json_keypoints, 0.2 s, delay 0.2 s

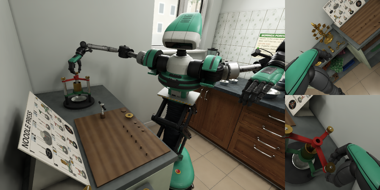R 374 -722 234, 1 0 -100, 100 6 1, 28, tips 15 25 124, 24 68 125, 7 68 125, -10 40 66, -22 39 59. L 322 411 322, 1 0 -100, -87 50 -1, 96, tips 15 12 123, 21 -106 124, 4 -106 125, -13 -107 122, -28 -104 102. Base. Camera 1003 339 539, -77 -51 -39, -57 82 5
{"right": {"points": [373.0, -722.3, 353.7, 349.9, -723.3, 233.6, 397.4, -720.5, 233.9], "thumb": [15.1, 25.1, 123.9], "index": [23.5, 67.6, 125.3], "middle": [6.7, 67.7, 125.4], "ring": [-9.8, 40.0, 66.1], "little": [-21.5, 39.4, 59.4]}, "left": {"points": [320.6, 411.3, 441.5, 271.2, 440.0, 321.1, 371.8, 382.3, 321.9], "thumb": [15.1, 12.0, 123.1], "index": [21.1, -105.7, 124.2], "middle": [4.0, -106.2, 125.3], "ring": [-12.5, -106.9, 121.5], "little": [-28.1, -104.4, 102.2]}, "base": [0.0, 0.0, 0.000]}

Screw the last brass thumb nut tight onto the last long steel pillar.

{"right": {"points": [372.1, -722.8, 352.4, 359.7, -728.8, 232.4, 385.8, -718.4, 232.5], "thumb": [16.1, 36.9, 121.1], "index": [23.1, 61.1, 123.6], "middle": [5.7, 61.0, 122.6], "ring": [-9.8, 40.0, 64.0], "little": [-21.4, 39.4, 57.9]}, "left": {"points": [321.0, 411.6, 441.3, 271.6, 440.3, 320.9, 372.2, 382.6, 321.7]}}
